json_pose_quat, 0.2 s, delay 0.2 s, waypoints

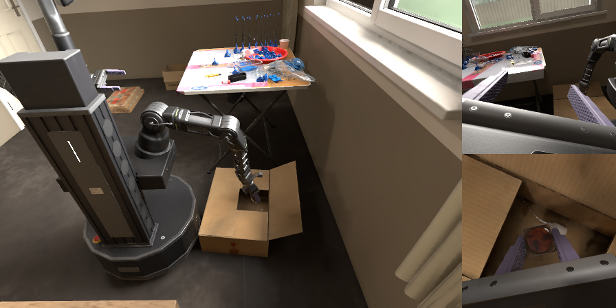R 145 -628 150, 12 -27 -96, -86 -51 4, 47. L 463 103 793, -1 -100 -7, -93 3 -38, 110. Camera -875 -562 1296, 78 5 -62, 1 -100 -6
{"right": {"position": [0.145, -0.628, 0.150], "rotation": [0.089, 0.860, -0.489, 0.119], "gripper": 0.047}, "left": {"position": [0.463, 0.103, 0.793], "rotation": [0.382, 0.407, -0.608, 0.564], "gripper": 0.110}}

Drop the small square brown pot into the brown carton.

{"right": {"position": [0.145, -0.628, 0.084], "rotation": [0.118, 0.856, -0.488, 0.122], "gripper": 0.037}, "left": {"position": [0.463, 0.104, 0.792], "rotation": [0.382, 0.406, -0.608, 0.565]}}
